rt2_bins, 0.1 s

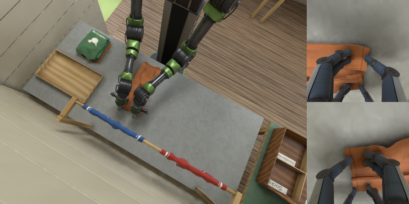R 640 -36 28, 0 0 -100, -100 -3 0, 30, tips 0 -24 146, 12 23 147, -12 23 146. L 634 80 29, 0 0 -100, 100 3 0, 30, tips 0 24 146, 12 -23 147, -12 -23 147. Base. Camera 783 235 1157, -23 -8 -97, -50 86 5

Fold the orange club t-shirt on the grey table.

0 128 128 125 128 128 128 195 128 128 128 128 128 128 128 128 128 128 128 125 128 128 128 193 128 128 128 128 128 128 128 128 128 128 128 128
